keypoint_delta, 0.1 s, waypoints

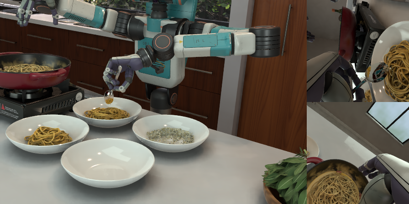R -364 183 1305, 0 100 0, -71 0 -71, 93, tips 15 -10 122, 21 103 119, 4 105 123, -13 105 119, -28 101 98. L -119 368 1188, -38 74 -56, 90 16 -40, 0, tips 18 -32 105, 20 -49 107, 6 -31 89, -8 -32 100, -18 -32 71. Camera 490, 2 32 95, 100 -5 0

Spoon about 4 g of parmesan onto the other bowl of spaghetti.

R500499500499500501501501500 L502503503496494494496493495t499499499i501504498m499496506r501504495l500500500
